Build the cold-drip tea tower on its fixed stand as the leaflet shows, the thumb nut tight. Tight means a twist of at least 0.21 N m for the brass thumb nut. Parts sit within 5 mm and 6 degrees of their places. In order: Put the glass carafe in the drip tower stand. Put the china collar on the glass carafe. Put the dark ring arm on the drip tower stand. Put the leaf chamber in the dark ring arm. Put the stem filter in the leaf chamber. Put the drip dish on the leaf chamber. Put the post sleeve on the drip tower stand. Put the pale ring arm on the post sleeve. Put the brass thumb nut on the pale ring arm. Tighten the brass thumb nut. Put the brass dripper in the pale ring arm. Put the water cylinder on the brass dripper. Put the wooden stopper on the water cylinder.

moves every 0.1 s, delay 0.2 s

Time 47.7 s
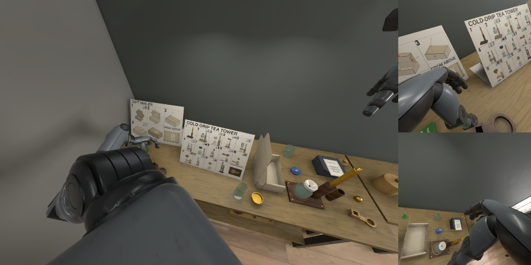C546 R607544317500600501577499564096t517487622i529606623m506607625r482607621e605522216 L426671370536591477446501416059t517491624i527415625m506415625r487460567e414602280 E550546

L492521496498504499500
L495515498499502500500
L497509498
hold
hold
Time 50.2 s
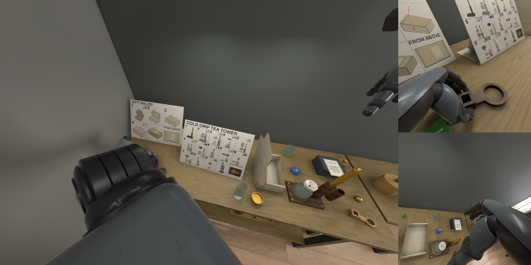C546 R607544317500600501577499564096t517487622i529606623m506607625r482607621e605522216 L424696362537588469437500422033t517478623i526429624m506428624r487460567e423607295 E550546

Lt500501500i500499500m500504500
Lt500497500i500501500m500501500
Lt500490498i500504499m500503499r500500498
Lt501482496i499508498m500505498r500500497
Lt501482495i499509498m500507497
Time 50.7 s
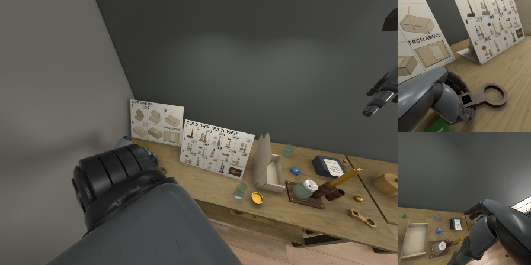C546 R607544317500600501577499564096t517487622i529606623m506607625r482607621e605522216 L424696362537588469437500422030t517478624i526431625m506432624r487460567e423607295 E550546

Lt502482495i499510498m500509497r500500497
Lr500500497
Lt502483496
Lr500500497
hold
L500498500
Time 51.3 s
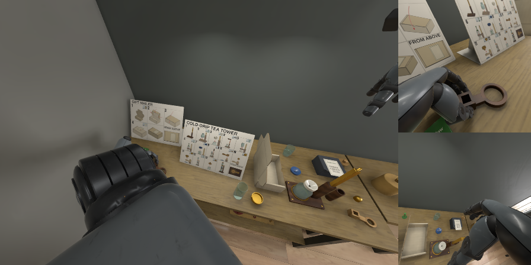C546 R607544317500600501577499564096t517487622i529606623m506607625r482607621e605522216 L424696362537588469437500422027t517475623i525432625m506432624r487460561e423607295 E550546

L501488500r500499497
L502475500
L504462502
L508454504
L511449507r500499499
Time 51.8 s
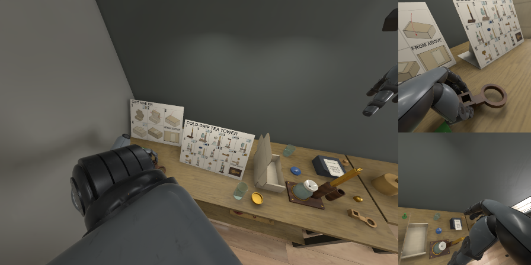C546 R607544316500600501577499564096t517487622i529606623m506607625r482607621e605522216 L425689362537588469437499422027t516475623i525432625m506432624r487459558e421606290 E550546

L513448508
L514448509e486486490
L514449510e487485495
L514449510e489486498
L514448510e490487501
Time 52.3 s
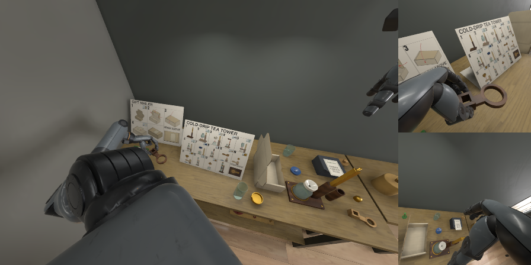C546 R607544317500600501577499564096t517487622i529606623m506607625r482607621e605522216 L431661367536588470437499422027t516475623i525432625m506432624r487458556e412600280 E550546

L514448509
L514449509
L513452509
L512456508
L510461507500500499500
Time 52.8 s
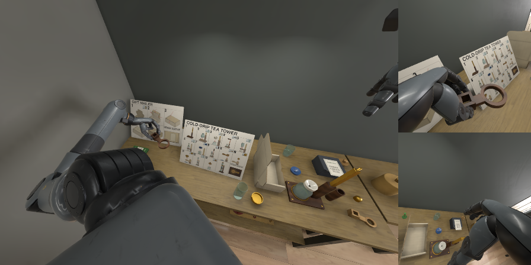C546 R607544317500600501577499564096t517487622i529606623m506607625r482607621e605522216 L439632373537588470437499422027t516475623i525432625m506432624r487458556e406593281 E550546

L509468506
L508477505t503482495r500499500
L506485505
L503493503
L501498501
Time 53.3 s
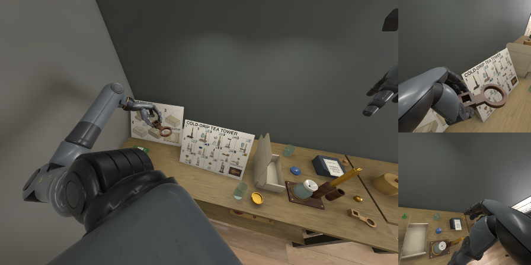C546 R607544317500600501577499564096t517487622i529606623m506607625r482607621e605522216 L444614376537588470437500422027t517475623i525432625m506432624r486457556e404588286 E550546

hold
hold
R500498499 L500498499e498495499
R500491500e500491500 L500491500e498489499
R500483500e500483500 L500483500e500483500
R500477500e500478500 L500478499e500479500
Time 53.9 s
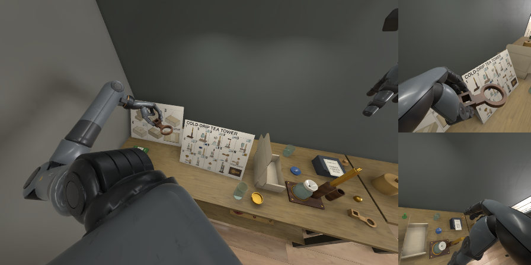C546 R607544316500600501577499564096t517487622i529606623m506607625r482607621e605522216 L445613377537588470437500422027t517475623i525432625m506432624r486457556e404587286 E550546

R500475499e499478500 L500476499e500478500
R500477499e499479500 L500476500e499479501
R500482500e500481500 L500481500e500481500
R500489500e502486499 L500489500e501485499
L500497500
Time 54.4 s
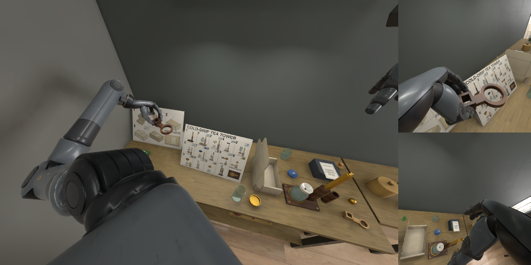C546 R607543317500600501577499564096t517487622i529606623m506607625r482607621e605521217 L445612377537588470437500422027t517475623i525432625m506432624r486457556e404586287 E550546

hold
hold
hold
hold
B500500498
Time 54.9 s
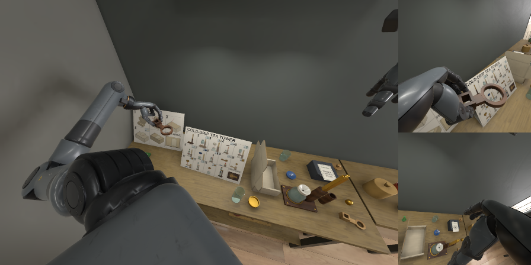C546 R607544316500600501577499564096t517487622i529606623m506607625r482607621e605522216 L445614377537588470437500422027t517475623i525432625m506432624r486457556e404587286 E550546

B500500490
B500500479
R502500499 L502499500 B500500467
B500500457
B500500448
R502500498 L502499499 B500500441
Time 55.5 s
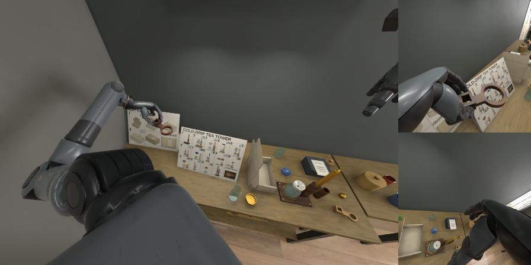C546 R607544316501600501577499564096t517487622i529606623m506607625r482607621e606522216 L445614377538588470437500422027t517475623i525432625m506432624r486457556e405587286 E550546

R501500498 B500500435
B500500429
B500500425
B500500423
B500500422
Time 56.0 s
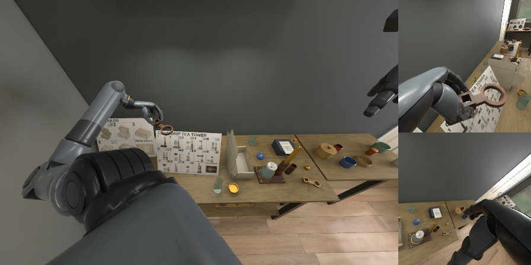C546 R608544316500600501577499564096t517487622i529606623m506607625r482607621e606522216 L445614377537588470437500422027t517475623i525432625m506432624r486457556e404587287 E550546

L501500500 B500500422
B500500424
B500500428
L499499499 B501500434
B501500441
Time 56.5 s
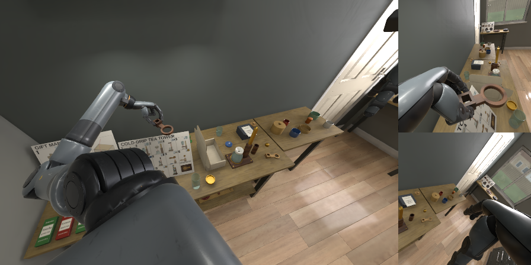C546 R608544316500600501577499564096t517487622i529606623m506607625r482607621e605522216 L445614377537588470437500422027t517475623i525432625m506432624r486457556e404587287 E550546

B500500449
L499500500 B500500458
L498500499 B500500468
R498499500 B500500478
L498500500 B500500488
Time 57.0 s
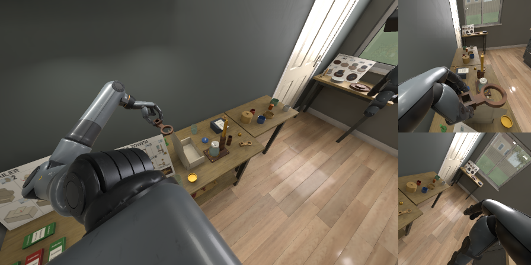C546 R608544316500600501577499564096t517487622i529606623m506607625r482607621e605522216 L445613377537588470437500422027t517475623i525432625m506432624r486457556e404587287 E550546

R498500502 L498500500 B503500497
B510500501
B521500501
B532500500
B541500499
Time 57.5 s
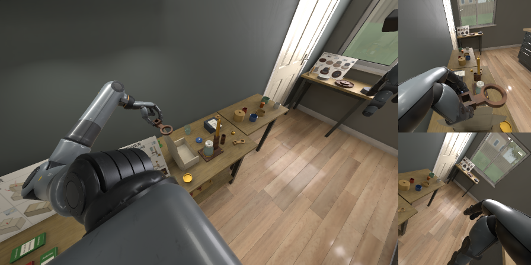C546 R607544317500600501577499564096t517487622i529606623m506607625r482607621e606522217 L445613377538588470437500422027t517475623i525432625m506432624r486457556e405587287 E550546

B549500499
B556500499
B561500500
B563500500
B564500500
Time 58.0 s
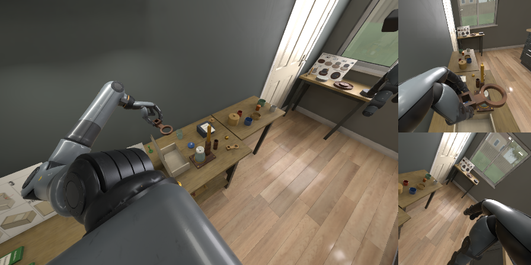C546 R607544317500600501577499564096t517487622i529606623m506607625r482607621e605522217 L445613377537588470437500422027t517475623i525432625m506432624r486457556e404587287 E550546

B563500500
B560500501
B555500501
B548500500
B540500500
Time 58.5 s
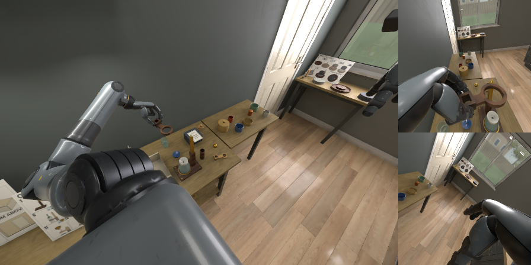C546 R607545317500600501577499564096t517487622i529606623m506607625r482607621e605522216 L445614377537588470437500422027t517475623i525432625m506432624r486457556e403587286 E550546

B530500500
R496497496 B520500500
B509500500
hold
hold
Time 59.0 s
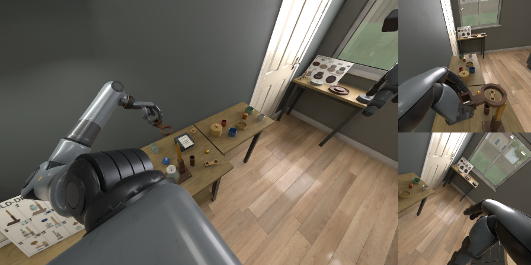C546 R607545316500600501577500564096t517487622i529606623m506607625r482607621e604522216 L445614377537588469437499422027t517475623i525432625m506432624r486457556e403587286 E550546

hold
hold
Lt502483496i499510497
hold
L500500500
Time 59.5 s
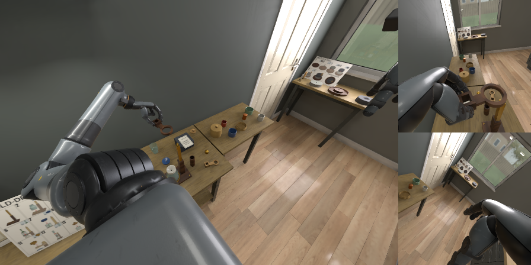C546 R607544317500600501577499564096t517487622i529606623m506607625r482607621e606522217 L445613377538588470437500422027t517475623i525432625m506432624r486457556e405587287 E550546

hold
hold
L504501498500508500500
L510503497500516500500
L513504497500518500500
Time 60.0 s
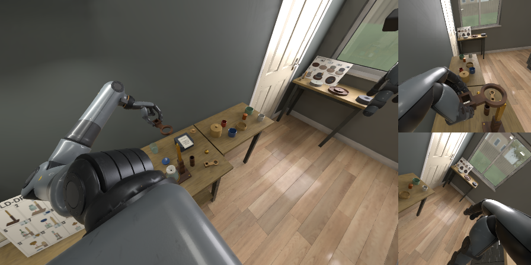C546 R607544316500600501577499564096t517487622i529606623m506607625r482607621e606522217 L445614377537588470437500422027t517476623i525432624m506432624r486457556e404587287 E550546

L512503497500518500500
L511503496500518500500
L511502495500518500500
L511502494500518500500
L511503495501518500500
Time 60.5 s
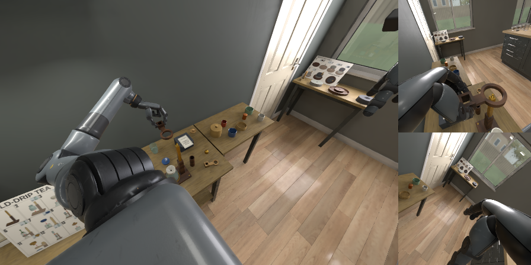C546 R607544316500600501577499564096t517487622i529606623m506607625r482607621e605522216 L450615374526588459415500447027t517476623i525432624m506432624r486457556e406586296 E550546

L511503496501518500500
L512503496500518501500
L512503495500517501500
L512503495500518500500e504488517
L511503495500518500500e502481518
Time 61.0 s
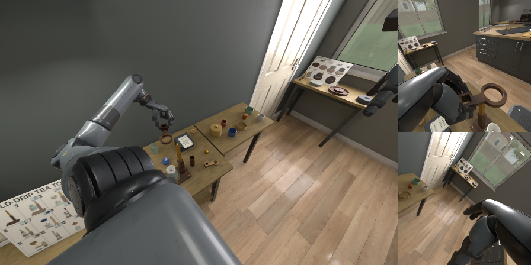C546 R607544316500600501577499564096t517487622i529606623m506607625r482607621e605522216 L456617372510588453402500479027t517476623i525432624m506432624r486457556e410584306 E550546

L511503494500518500500e503481517
L511503494500518500500e505482517
L511503495500518500500e506481517
L512503495500517500500e508482518
L512504494500517500500e509483517
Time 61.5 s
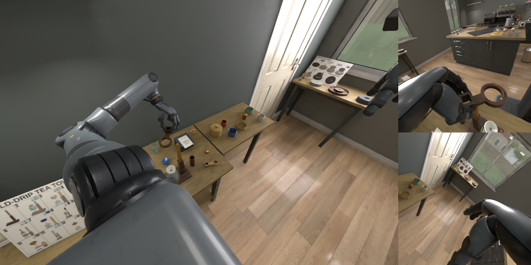C546 R607544316500600501577499564096t517487622i529606623m506607625r482607621e605522216 L462619369493588453401500514027t517476623i525432624m506432624r486457556e413576315 E550546

L512504494500518499500e510484516
L511503494500518499500e511485516
L511503494500518500500e512486515
L511504494500518500500e512487513
L511504494500518500500e513490513
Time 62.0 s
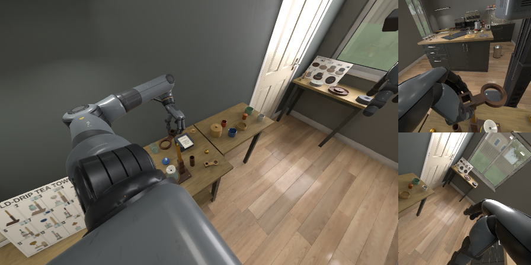C546 R607544316500600501577499564096t517487622i529606623m506607625r482607621e605522216 L468621366478588458412501547027t517476623i525432624m506432624r486457556e418566324 E550546

L511504494500517500500e513493512
L511504495501517500500e513496511
L510505495501517500500e512498509
L510507494500513499500e510497508
L509509495500507499500
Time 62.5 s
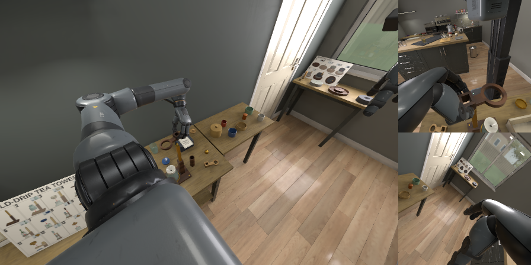C546 R607544316500600501577499564096t517487622i529606623m506607625r482607621e605522216 L473623364465588468433500574027t517476623i525432624m506432624r486457556e425562331 E550546

L505505497500503500500
L501501499
hold
hold
L494502496
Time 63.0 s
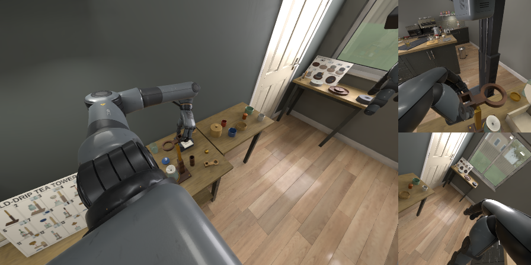C546 R607544316500600501577499564096t517487622i529606623m506607625r482607621e605521216 L476626362461588473444501583027t517476623i525432624m506432624r486457556e429562334 E550546

L489504493499501501500
L489508493499501502500
L492512495499501502500
L496512497
L499509500
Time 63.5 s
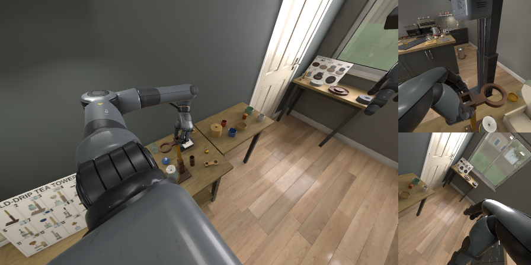C546 R607544316500600501577499564096t517487622i529606623m506607625r482607621e605521216 L473628360460587472444501583027t517476623i525432624m506432624r486457556e427561333 E550546

L500505500
hold
hold
L500500500
L500500500
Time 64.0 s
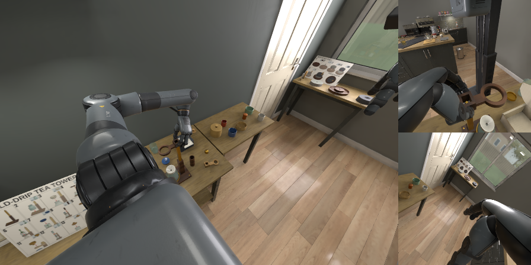C546 R607544316500600501577499564096t517487622i529606623m506607625r482607621e605521216 L472632359459587472445501583027t517476623i525432624m506432624r486457556e427563332 E550546

hold
L500502500
L500504500
L501504500
L500504500
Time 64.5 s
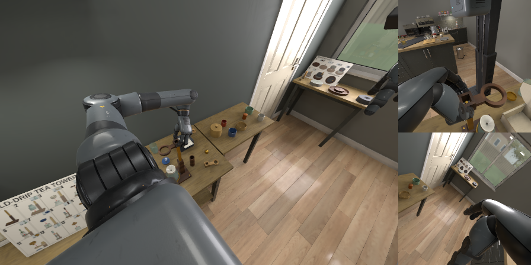C546 R607544316500600501577499564096t517487622i529606623m506607625r482607621e605521216 L472632359459587472445501583027t517476623i525432624m506432624r486457556e427563333 E550546

L500504500
L500504500
hold
L500501500
hold
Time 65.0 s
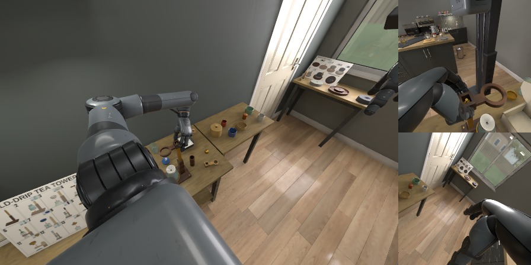C546 R607544316500600501577499564096t517487622i529606623m506607625r482607621e605521216 L472635359459587472445501583027t517476623i525432624m506433624r486457556e428565333 E550546

hold
L501507500
L501516500
L500523500
L500528500
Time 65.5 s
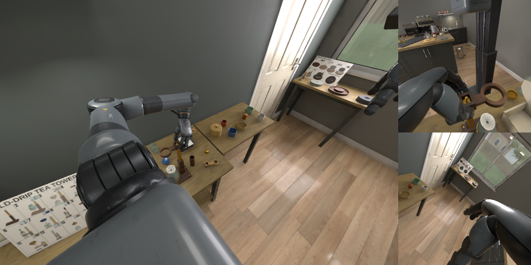C546 R607544316500600501577499564096t517487622i529606623m506607625r482607621e605521217 L472638359459587472445501583027t517476623i525432624m506433624r486457556e428566333 E550546

L501530500501501500500
L501530500
L501530500t501482496
L501530500
L502527500
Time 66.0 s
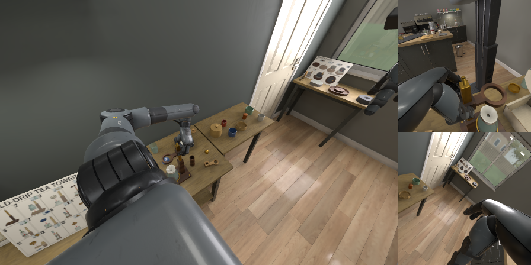C546 R607544316500600501577499564096t517487622i529606623m506607625r482607621e605521216 L472654359458587472445500584027t517476623i525432624m506433624r486457556e432576332 E550546

L502523501
L501518501
L501513500
L502507500
hold
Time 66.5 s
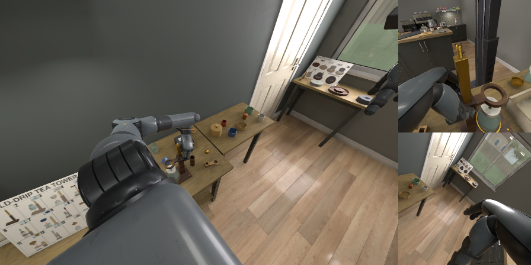C546 R607544316500600501577499564096t517487622i529606623m506607625r482607621e605521217 L472666359458587472445500584027t517476624i525432624m506433624r486457556e438585332 E550546

hold
L501500501500500499500
L502501501
L502503502500499499500
L502503502
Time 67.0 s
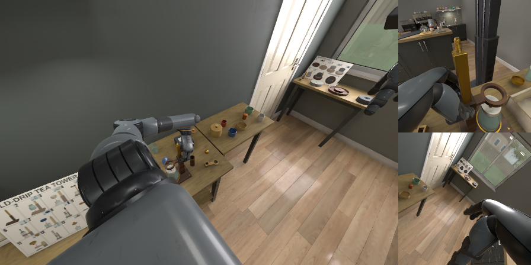C546 R607544316500600501577499564096t517487622i529606623m506607625r482607621e606521217 L472668359459587473445501584027t517476624i525432624m506433624r486457556e438586332 E550546

L502502502
L503502501
L503502501
hold
L501500501
